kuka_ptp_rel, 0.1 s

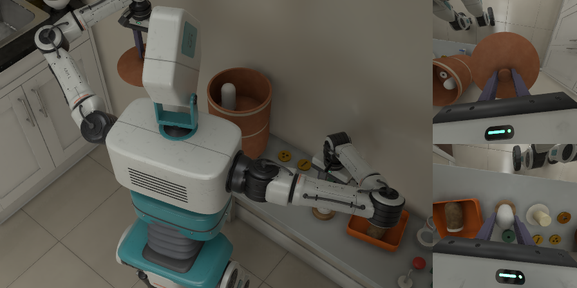R joints 77 85 -97 123 -102 75 -122, 327 -378 95, -1 0 -100, 31 95 0, 49. L joints 128 55 -107 94 112 -103 39, 446 314 382, 0 0 -100, 0 100 0, 37. Torso joints 368. Base. Camera -755 -509 1596, 58 28 -76, 40 -92 -3

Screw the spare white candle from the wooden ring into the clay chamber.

R: PTP_REL {A1 1.26, A2 0.73, A3 1.58, A4 0.84, A5 1.69, A6 2.30, A7 -0.32}
R: GRIP(39.1)
L: GRIP(0.5)
